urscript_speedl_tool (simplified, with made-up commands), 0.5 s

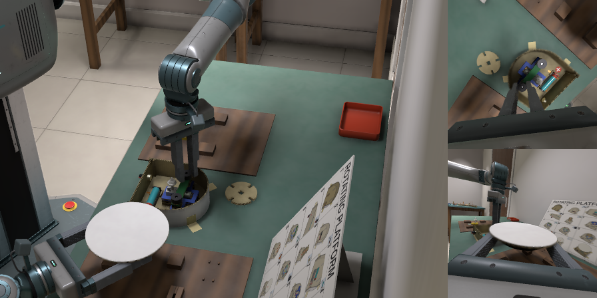R -202 996 973, 82 0 57, 57 0 -82, 114. L -103 1039 1212, 0 100 0, -84 0 -55, 23. Base. Camera 1093, -1 63 78, 100 2 0

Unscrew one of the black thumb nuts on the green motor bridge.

right: speedl(in_tool([-0.001, 0.000, -0.001, 0.00, 0.00, 0.01]), a=5)
right: rq_move(33)
left: speedl(in_tool([0.000, -0.001, 0.000, -0.01, 0.00, -2.13]), a=5)
left: rq_move(255)
set_base([0.000, 0.000, 0.000])
